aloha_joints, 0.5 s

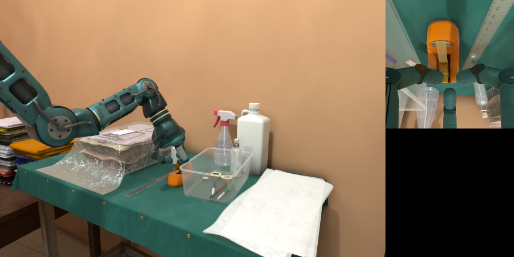R joints 10 28 82 -30 -93 -76, 608 -128 66, 46 7 -88, 31 92 23, 20, tips 0 -18 137, 16 9 137, -16 9 137. Torso joints 628. Camera -76 -643 351, 81 54 -21, 55 -83 0
[0.176, 0.492, 1.434, -0.532, -1.626, -1.332, 0.14, 0.000, -0.018, 0.137, 0.016, 0.009, 0.137, -0.016, 0.009, 0.137, 0.628]

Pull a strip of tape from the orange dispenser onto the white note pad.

[0.203, 0.484, 1.410, -0.521, -1.589, -1.335, 0.14, 0.000, -0.018, 0.137, 0.016, 0.009, 0.136, -0.016, 0.009, 0.137, 0.628]
